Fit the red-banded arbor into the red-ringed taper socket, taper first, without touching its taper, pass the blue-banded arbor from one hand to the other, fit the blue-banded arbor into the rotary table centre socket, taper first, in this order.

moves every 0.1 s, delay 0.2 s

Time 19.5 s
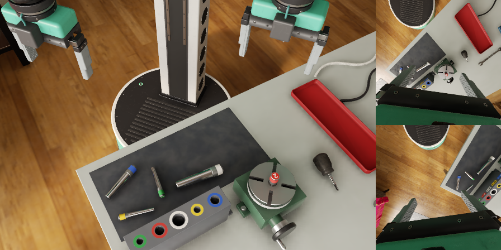C555 R443625369500600500593500464110e372579430 L543621370500600500594500465110e620586418

R499499502 L499499502
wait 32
L501507493500500500492
L503517484500500500477
L504527474
L504533468500500500484
L505537464
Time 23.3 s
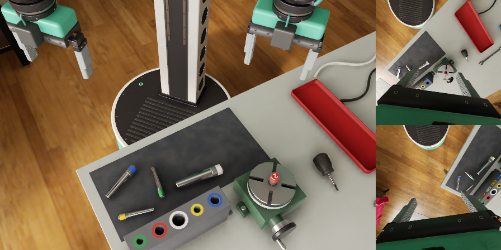C555 R443625370500600500593500464110e372580430 L544625365500600500594500465087e619587416

L506538463499500500484
L506538463
L506539463499500500490e487509481
L504540467e487511481
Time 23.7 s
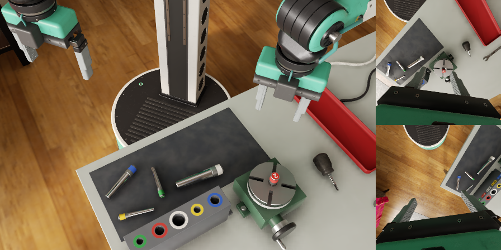C555 R443625369500600500593500464110e372579430 L546639351500600501594500465054e616588412

L503541474
L502534485
L501526495
L499513501
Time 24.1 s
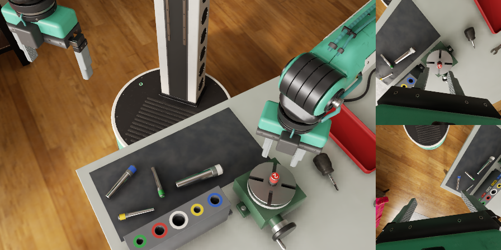C555 R443625369500600500593500464110e372579430 L548657337500600501594500465044e612592405

hold
hold
hold
hold
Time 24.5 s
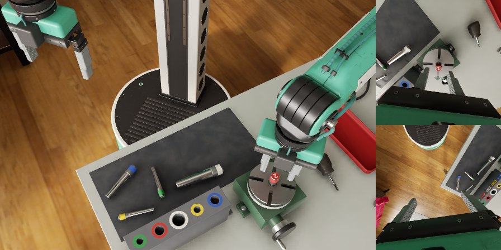C555 R443625370500600500593500464110e372579430 L549664336500600500594500465044e611593404

hold
L500498502
L499497503
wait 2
L500499501
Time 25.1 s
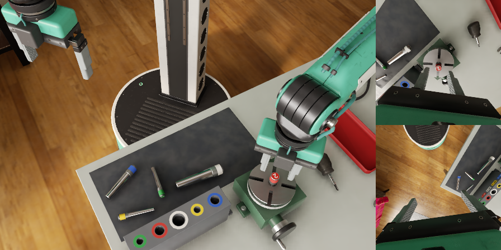C555 R443625369500600500593500464110e372580430 L549664336500600500594500465044e611593404

hold
hold
L500506502500500500495
L500513502500500500491
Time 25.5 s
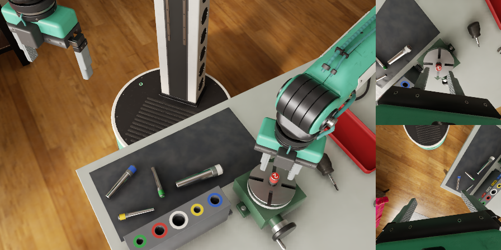C555 R443625369500600500593500464110e372580430 L549664336500600500594500465044e611593404

L501516501
L500515501500500500496
L500514501
L499512501
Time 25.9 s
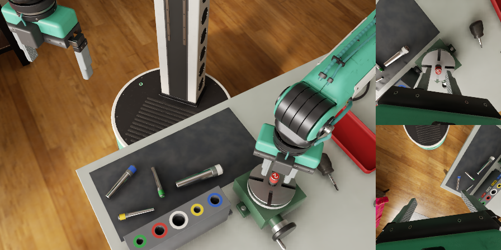C555 R443625369500600500593500464110e372580430 L549669336500600500594500465031e611595404

L500506502
L500501502
hold
L499498501499500500468
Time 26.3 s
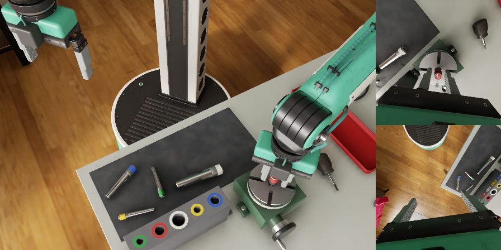C555 R443625369500600500593500464110e372580430 L549674336500600501594500465031e610596403

hold
hold
hold
hold
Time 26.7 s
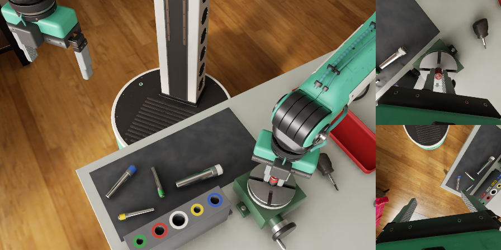C555 R443625369500600500593500464110e372580430 L549674336500600500594500465017e611596403

hold
L500494501
L500489501
L500478501
L500469501
L500462501
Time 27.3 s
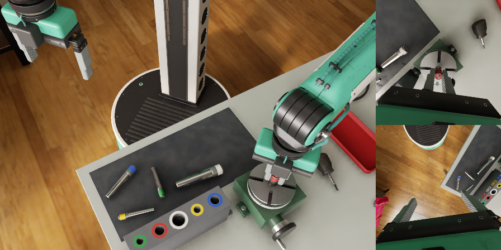C555 R443625369500600500593500464110e372580430 L549671336500600500594500465017e611596403

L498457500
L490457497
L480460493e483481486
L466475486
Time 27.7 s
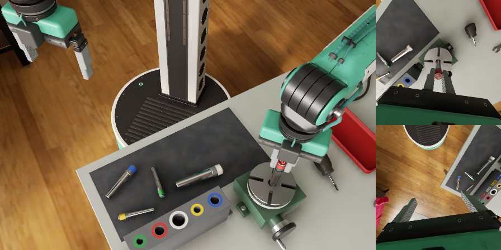C555 R443625369500600500593500464110e372579430 L549655336500600500594500465017e612594405

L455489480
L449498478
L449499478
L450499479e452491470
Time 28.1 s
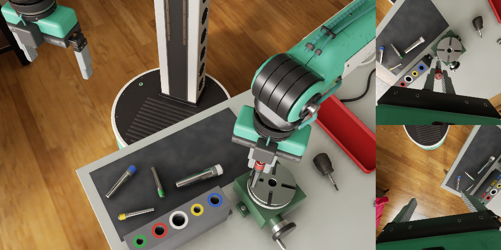C555 R442625369500600500593500464110e372580430 L534647329500600500594500465017e602587396

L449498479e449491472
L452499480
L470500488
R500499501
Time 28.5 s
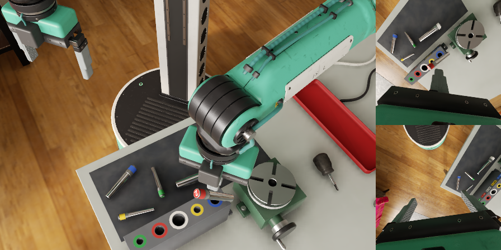C555 R443625369500600500593500464110e372579430 L513647319500600500594500465000e583582384

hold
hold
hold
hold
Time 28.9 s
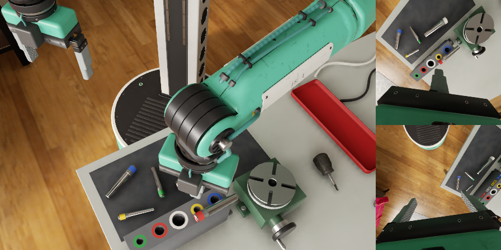C555 R443625369500600500593500464110e372579430 L508647316500600500594500465000e576582381

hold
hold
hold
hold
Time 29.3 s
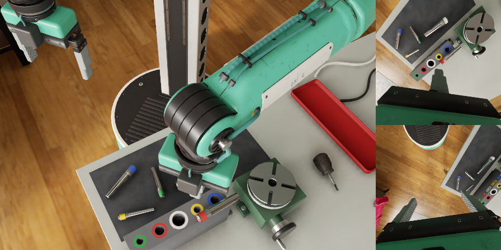C555 R442625369500600500593500464110e372579430 L508647316500600500594500465000e576582381

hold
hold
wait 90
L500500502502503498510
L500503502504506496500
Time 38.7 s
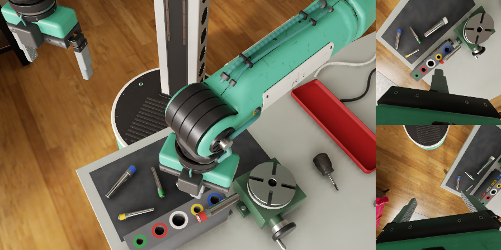C555 R443625369500600500593500464110e372579430 L508647316500600500594500465000e576582381

L501506501507508494500
L501508501508510493506
L502508501509512492500
L502508501510513492507
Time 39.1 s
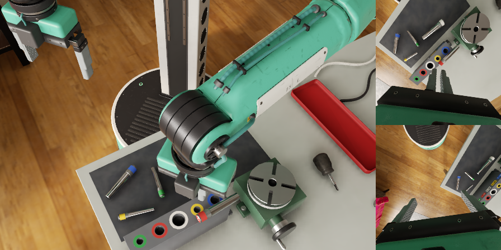C555 R443625369500600500593500464110e372579430 L508649317505600505591498458010e572583379

L503508501510513492500
L503508500510513492507
L503507500509513491500
L502507500509513491506
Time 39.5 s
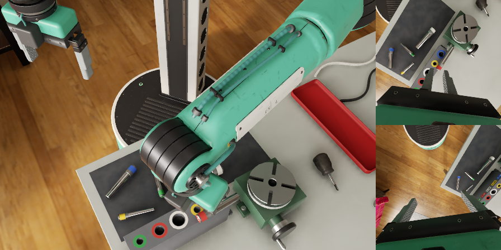C555 R443625369500600500593500464110e372579430 L510653316520596519580496440030e560587374

L502507501509513491500e468508493
L503508500510513491506e466509494
L502507500509512492500
L502507500508511493500
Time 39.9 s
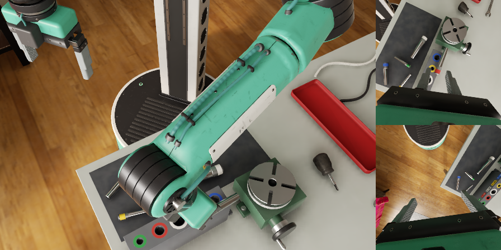C555 R443625369500600500593500464110e372579430 L511657316534590526568496427036e552589372

L502508500506508495500
L502511501504505496500
hold
L500502502500501499503
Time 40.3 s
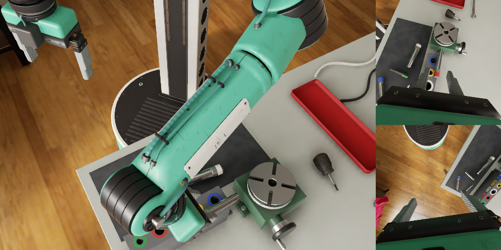C555 R443625369500600500593500464110e372579430 L512660315546583531556500417042e542592370

hold
hold
hold
hold
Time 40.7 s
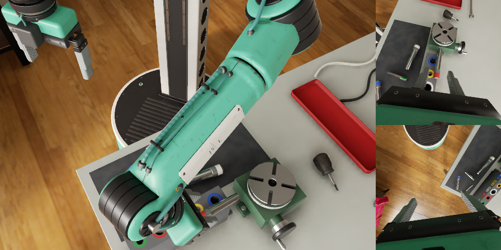C555 R443625369500600500593500464110e372579430 L512662315549582531554500416045e541594370

hold
L499505502500500500495
L499511502500500500491
L499515502
L499513502500500500497
L499512502
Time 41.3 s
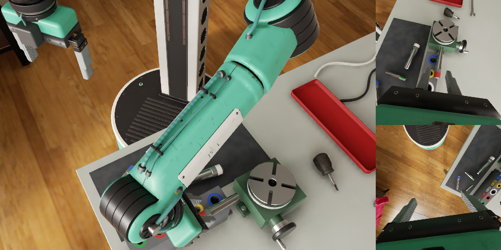C555 R443625369500600500593500464110e372579430 L512666315549582531554500416036e540596370

L499510502
L499506502
L500501502
hold
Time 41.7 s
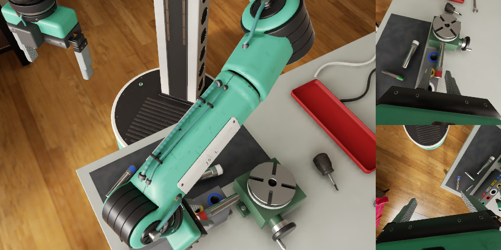C555 R443625369500600500593500464110e372579430 L512671315549582532554500416033e540599370

L500498502499500500467
hold
hold
hold
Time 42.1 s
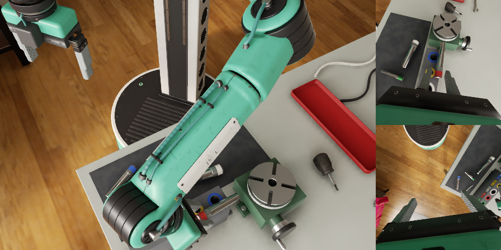C555 R443625369500600500593500464110e372579430 L512671315549582531554500416021e540599370

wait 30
L500487501
L500473501e497486502
L498458501498499502500
L496451502496498504500
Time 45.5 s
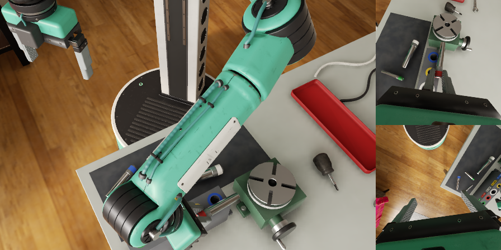C555 R443625369500600500593500464110e372579430 L512670315549582531554500416017e540598370

L494459501493497507500
L492473500489496510500
L491488499487495512500e523488505
L491495499487495513500e524492505
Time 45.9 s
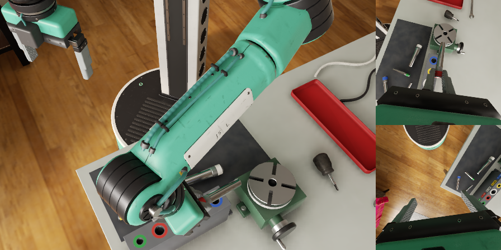C555 R443625369500600500593500464110e372579430 L510653315543586527556498417017e546588371

L490498499487495513500e523495505
L490497499486495513500
L490497499486495513500
L490497499487495513500
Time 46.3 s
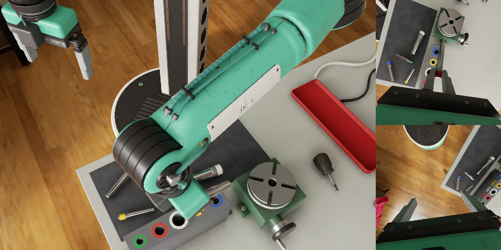C555 R443625369500600500593500464110e372579430 L506650313523597509563492423017e561583375

L490497499487495513500
L490496499486495512500
L490496499486495512500
L490495499486495513500e520502508
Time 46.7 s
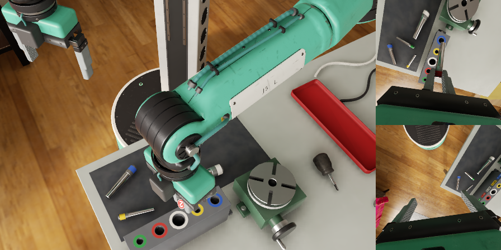C555 R443625369500600500593500464110e372579430 L502650312504599490571490430017e572583379

L491495498487495513500e519503508
L491495498487495513500e518505507
L491495499487495513500e516507506
L491496499486495513500e516506507
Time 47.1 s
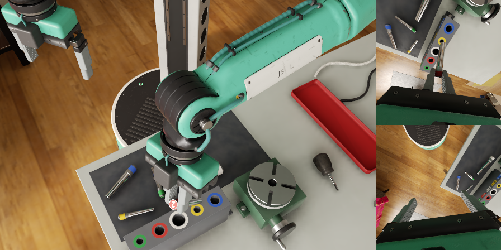C555 R443625369500600500593500464110e372579430 L499649311490595472577489437017e579584382

L491495499486495513500
L491494499486495513500
L491494499487496512500
L492494499487496512500
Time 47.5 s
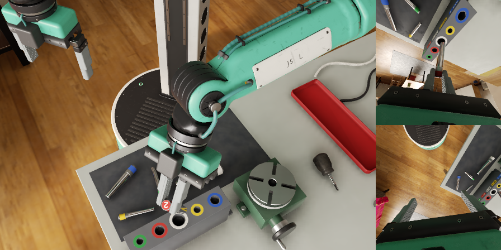C555 R443625369500600500593500464110e372579430 L495648309476585452583492445017e587586385

L492494499487495512500
L494497500488495511500
L495505501491497508500
L497513501495499505500
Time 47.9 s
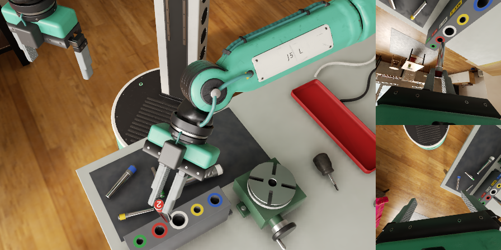C555 R443625369500600500593500464110e372579430 L492646308467569435587497452017e591591387

L498511501
hold
hold
hold
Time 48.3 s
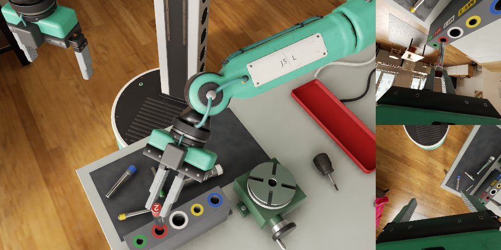C555 R443625369500600500593500464110e372579430 L491650308463560429589500454017e593597387

hold
L500499502
hold
hold
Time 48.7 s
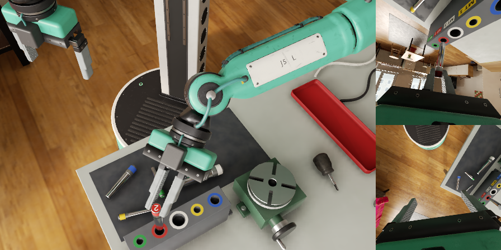C555 R443625369500600500593500464110e372579430 L491650308463560429589500454017e593597387

L499500500
L499503499
L499505499
L500504500e495499497
L500505501
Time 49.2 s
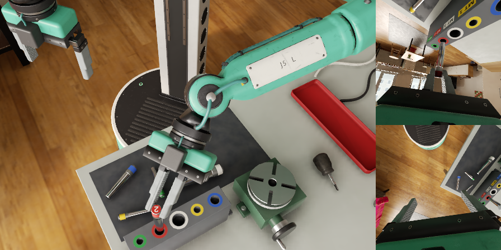C555 R443625369500600500593500464110e372579430 L491651307463560429589500454017e592598387

L500505502
L500504502
hold
hold
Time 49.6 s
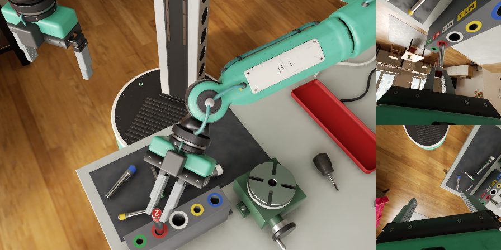C555 R443625369500600500593500464110e372579430 L491654307463560429589500454017e592598387

L499498502
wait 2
L500509502
L500520502
L500528501
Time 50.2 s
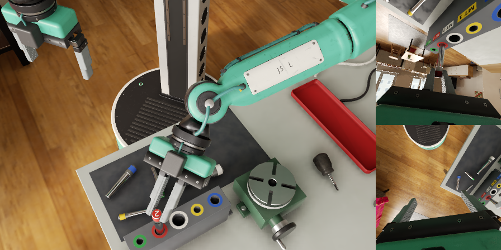C555 R443625369500600500593500464110e372579430 L491654307463560429589500454017e592598387

L500527501
L500522502
L500515502e496507497
L500512502e495504497
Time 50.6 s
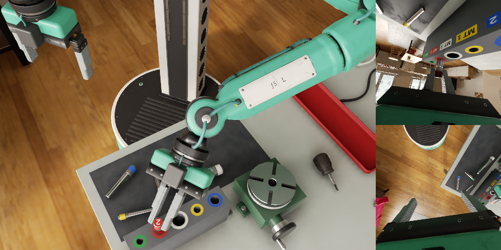C555 R443625369500600500593500464110e372579430 L491666307463560429589500454017e591604386

L500510501
L500510501
hold
hold
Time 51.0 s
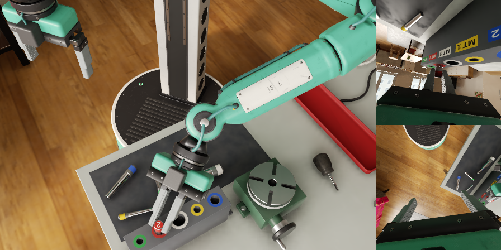C555 R443625370500600500593500464110e373579430 L491669307463558428589500454017e590606385

hold
hold
L500506501
L500502501
L500499501
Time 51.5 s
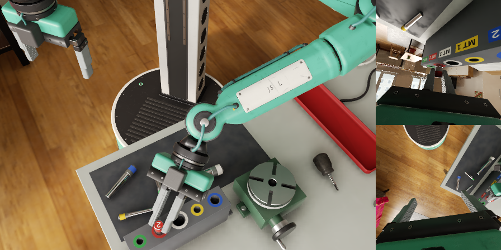C555 R443625370500600500593500464110e373580429 L491669307463558428589500454017e590606385

L500497501
L500496501
hold
hold
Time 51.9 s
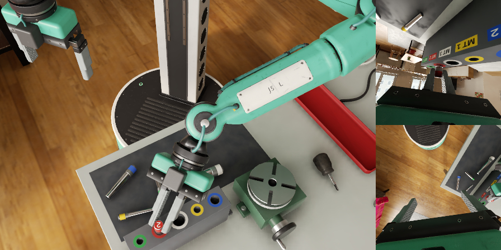C555 R443625369500600500593500464110e373580430 L491669307463560429589500454017e590605385

hold
hold
L500496501500499500519
hold
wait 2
